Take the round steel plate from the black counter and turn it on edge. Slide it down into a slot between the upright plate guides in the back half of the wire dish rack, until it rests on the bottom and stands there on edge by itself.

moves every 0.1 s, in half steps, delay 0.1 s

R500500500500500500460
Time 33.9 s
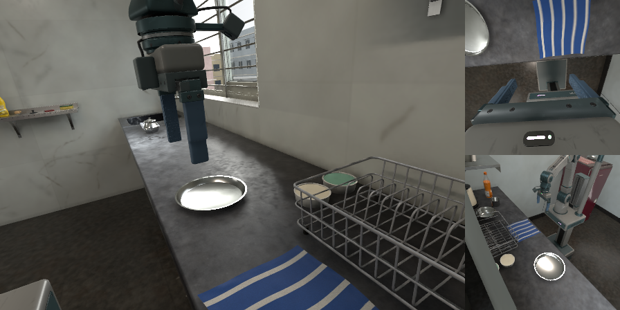C519 R483527333500600500545500411110e421442275

R502508511502500500460
R507522528507500503460
R513538551513500507460
R517554572517500509472
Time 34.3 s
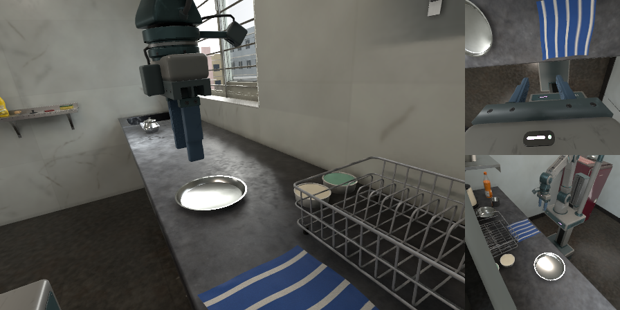C519 R484530337498600503545504411041e423442277

R517564583519500510500
R519566585520500510500
R517566585520500510500
R517566585521500508500
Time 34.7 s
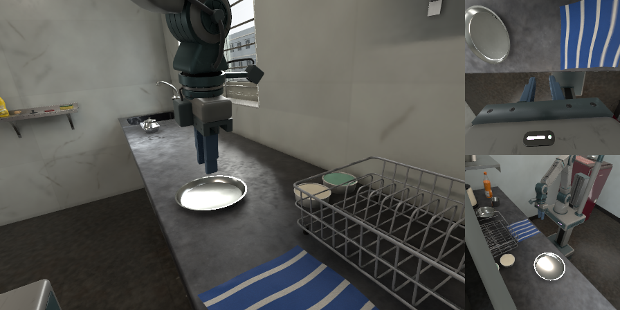C519 R488543354491598517544519412028e436445287

R517566585521500508500
R515566582519500510500
R515568580519500510500
R513570580519500508500
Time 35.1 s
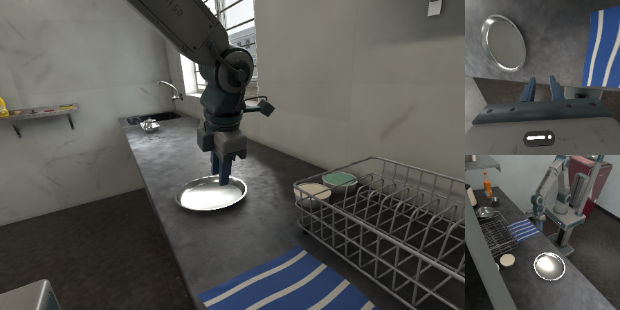C519 R491558372484594530543534416028e450452298

R509570579519500508500
R508572577517500507500
R505570568513500505500
R499562557509500504500
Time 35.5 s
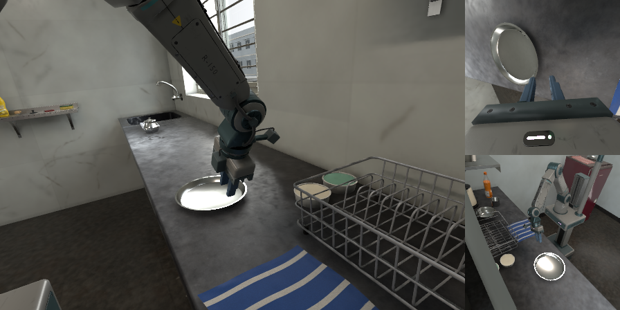C519 R493573388479589540541546421028e464464308

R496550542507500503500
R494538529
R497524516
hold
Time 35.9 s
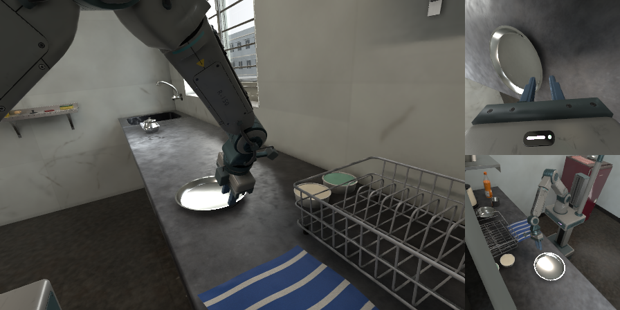C519 R492584396477587544540550423028e471473314

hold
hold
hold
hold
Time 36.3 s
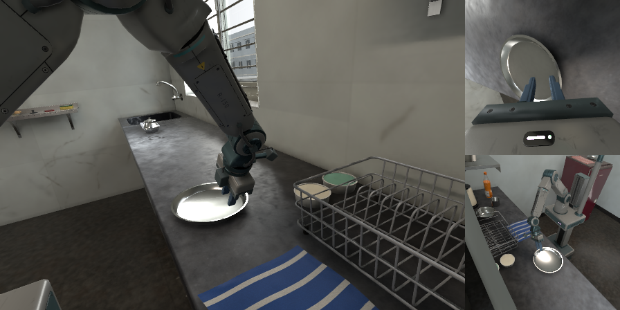C519 R492584397477587544540550423028e472474315

R501502484
R500504465
R501504453
R501502449502500498500
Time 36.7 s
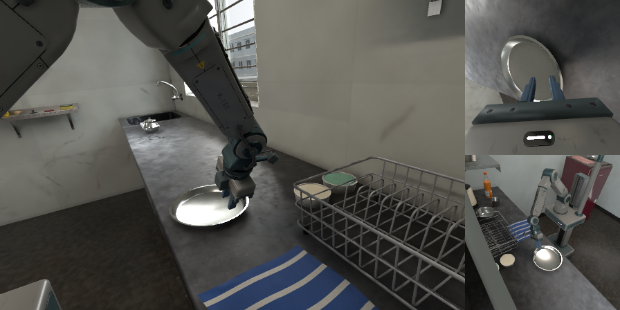C519 R492585392477587544540550423028e472473313

R502502458
R500506469
R496518491
R492530511
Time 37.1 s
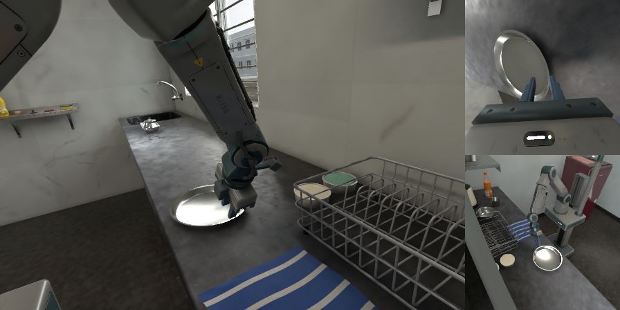C519 R492586384478586545540550423028e474470307

R490536519
R490534519
R493530517
R493526515500500500492
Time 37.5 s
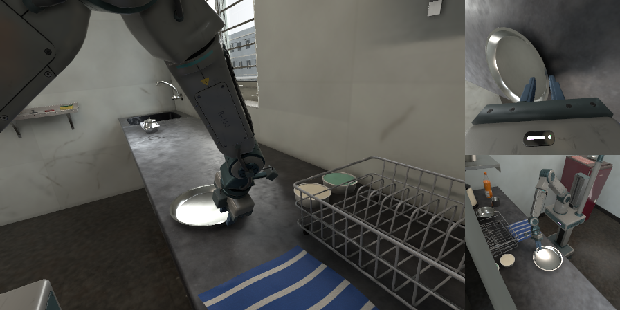C519 R490593388478586545540550423028e476474310

R494518509
R497506506
hold
R500502502
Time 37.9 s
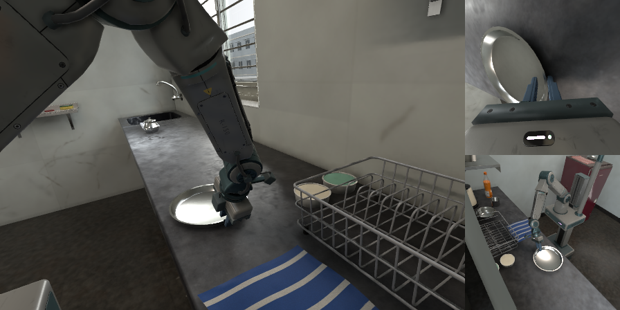C519 R490596389477587545540550423020e478477312

hold
R500502502500500500480
hold
R499504504
R502502500
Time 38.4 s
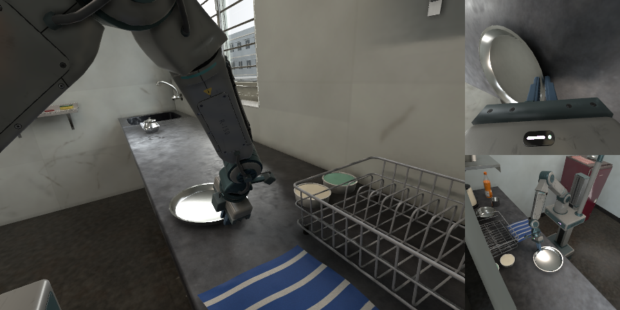C519 R489596390477587545540550423008e477477313

hold
hold
hold
R502482498
R507464497
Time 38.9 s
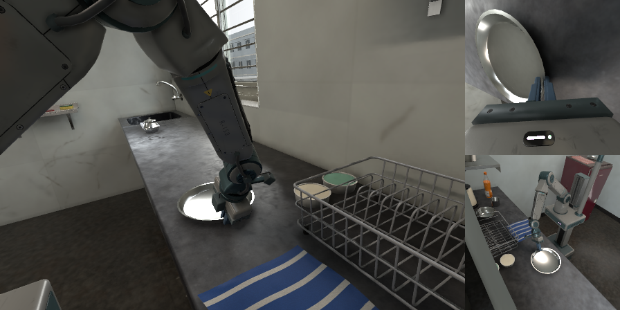C519 R489596390477586545540550423007e478478313

R513442494498500498500
R522426492497502495500
R530414489490504490500
R535408486483508483500
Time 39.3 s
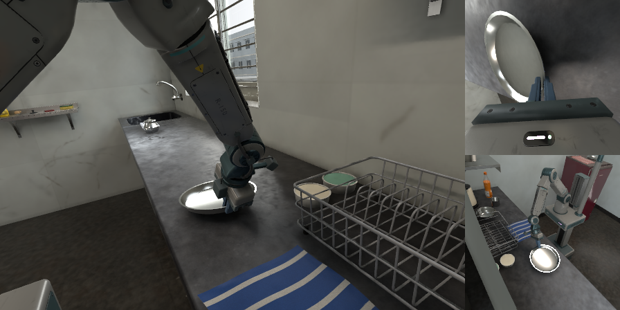C519 R492585389479588544540548422006e472471311

R539410485480510478500
R544412484478510476500
R546416480476510475500
R548416481477510473500
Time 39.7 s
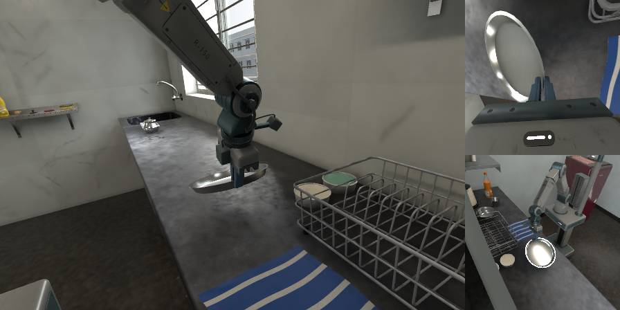C519 R501566386495595531541530414006e456461312

R552416481479510474500
R555416480478510476500
R559420479476510475500
R559422477477510473500
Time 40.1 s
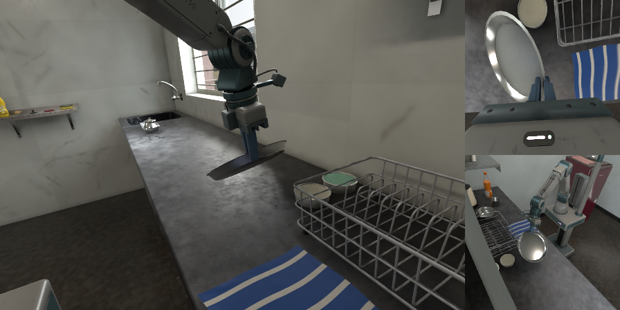C519 R511548381515598513538507408006e447458313

R561424477477512473500
R566424476478512476500
R570428475478510476500
R572430473477510473500
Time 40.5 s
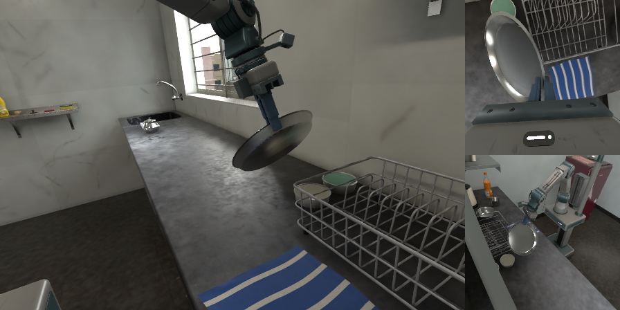C519 R525531376534594494529483406006e445459317

R575434471477510473500
R579442470476510475500
R586452467476510475500
R590462466477510473500
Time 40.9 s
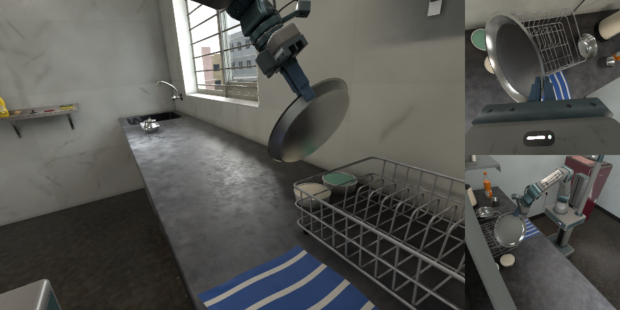C519 R541517370549583474517462409006e448465324

R592482467477510473500
R590502468478508476500
R579524472483506481500
R563536477490504488500
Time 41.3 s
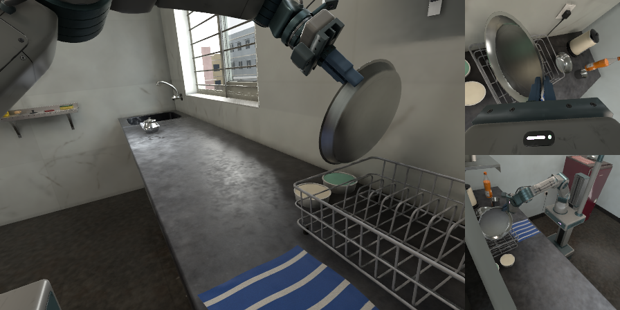C519 R560513363560567457502445416006e457476331

R543536486495502493500
R526530491
R511516496
hold
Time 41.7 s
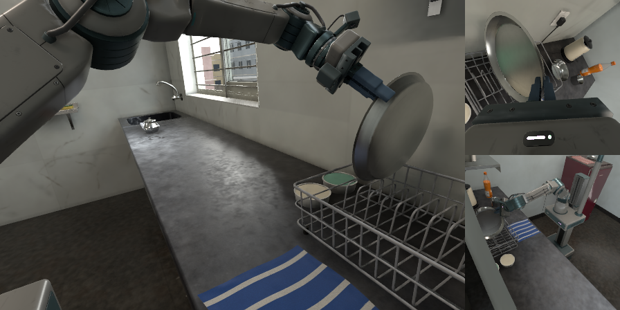C519 R570521360563561452497441419006e463483334

hold
hold
R496502501496502497500
R493504503493504497500
R493506505493506495500
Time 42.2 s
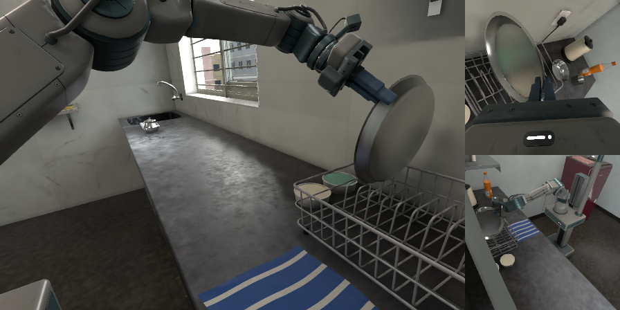C519 R570522359563560452496440420006e463484334

R495504505493506495500
R496504501
R498506500
R500510500
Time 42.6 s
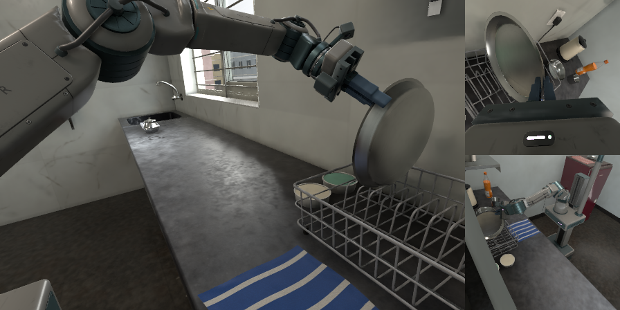C519 R569523361563556447492436423006e463487337

R500514502
R497520506
R497524506
R497530504
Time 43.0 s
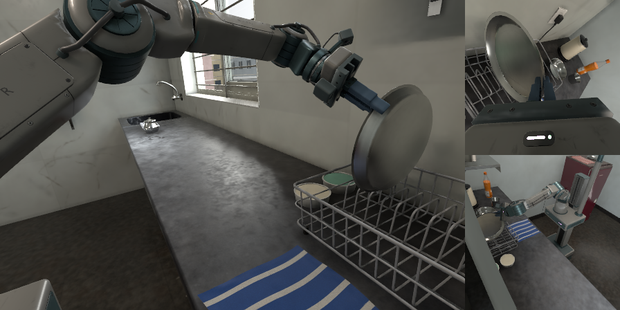C519 R569526361563556447492436423006e463488338

R497542506
R501546506
R497544504
R498544502
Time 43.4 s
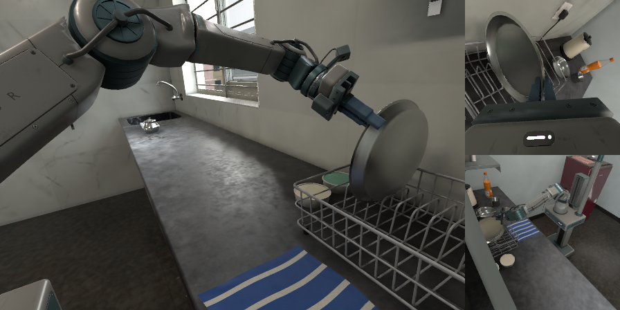C519 R569534362563556446492436423006e462490339

R499540504
R500530502
R498522502
hold
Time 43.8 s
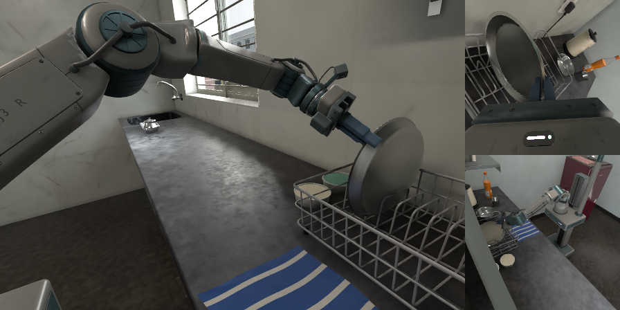C519 R568543362563556446492436423006e462493341

hold
R500498500
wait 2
R500502500
R500504500
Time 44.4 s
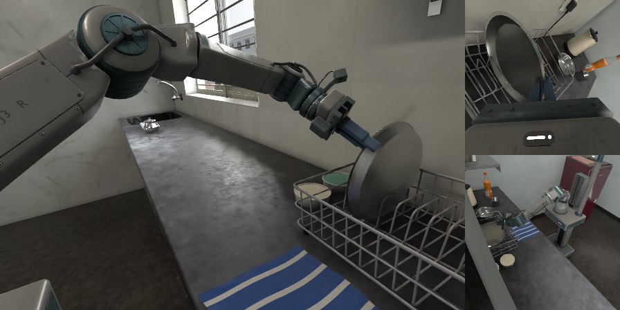C519 R568544362563556446492436423006e462493342

R500506500
R500506502
R498506502
R498506502
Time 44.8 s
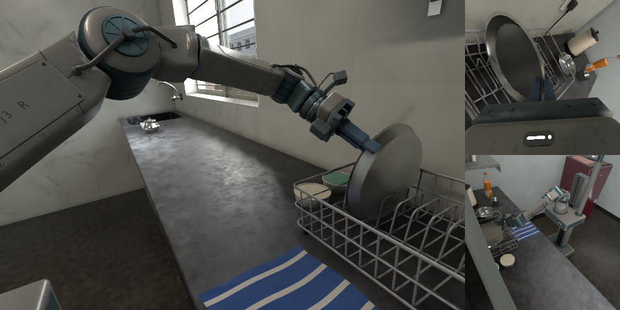C519 R568545363563556446492436423006e462494342

R500500500
hold
hold
hold
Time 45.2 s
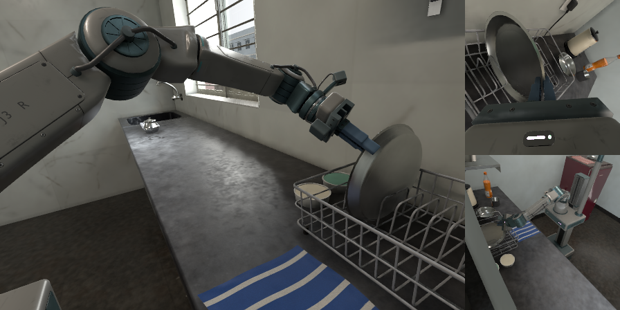C519 R568545363563556446491436423006e462494342

hold
hold
R500500500500500500526
hold
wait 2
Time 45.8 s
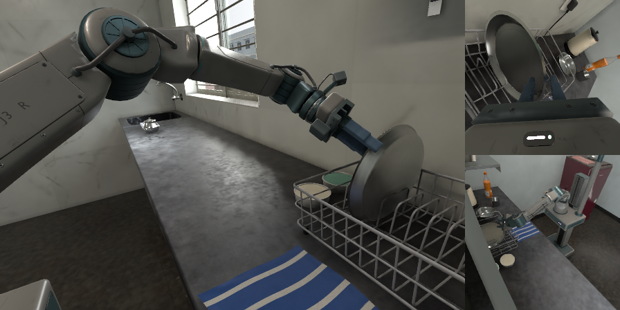C519 R568545363563556446491436424032e462494342

R500500500500500500540
R495494505500500500540
R486488510500500500540
R474478518500500500538
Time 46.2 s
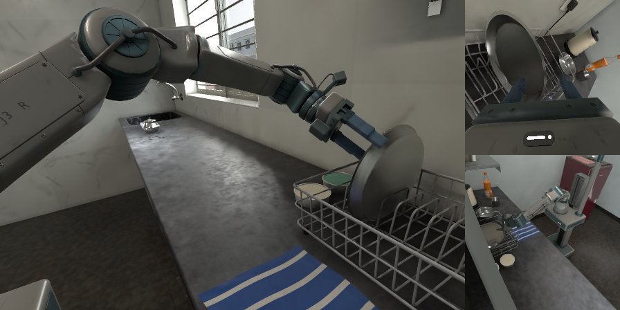C519 R568545363563556446491436423072e462494342

R461468525
R448462527
R437460521
R431460511
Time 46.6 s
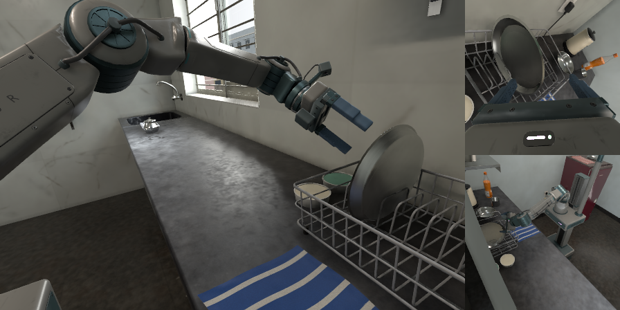C519 R560539368563556446492436423110e457490343

R428464505
R435470500
R445476498
R468486496
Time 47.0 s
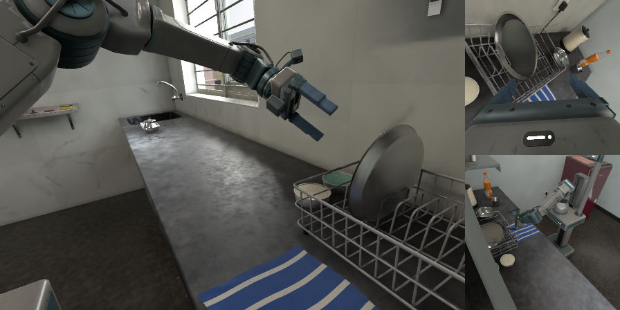C519 R545531369564556447492436423110e445480341

R488496498
hold
R500500500
hold
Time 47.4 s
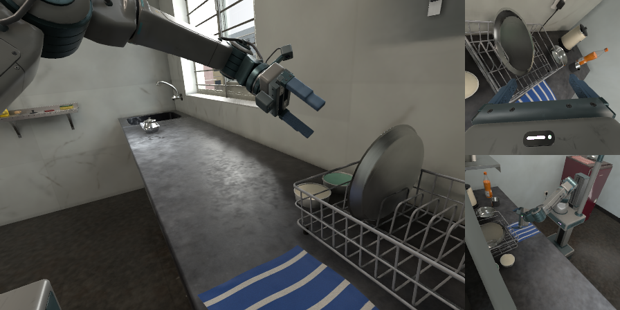C519 R541530369563556446491436423110e442477340

hold
hold
hold
hold
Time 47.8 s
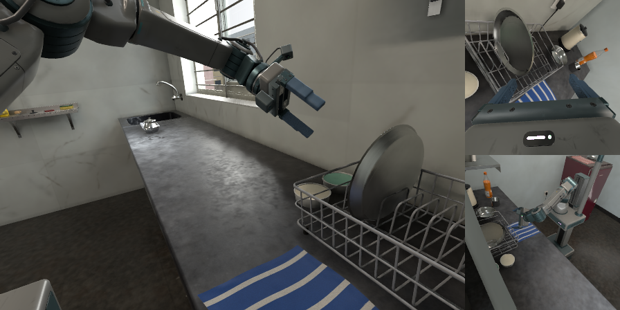C519 R541529369563556446491436423110e442477340

hold
hold
hold
hold
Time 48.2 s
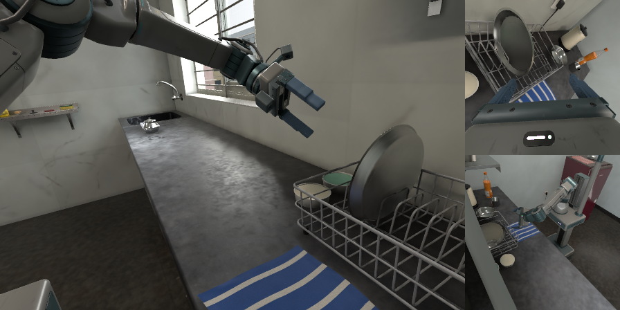C519 R541529369563556446491436423110e442477340

done
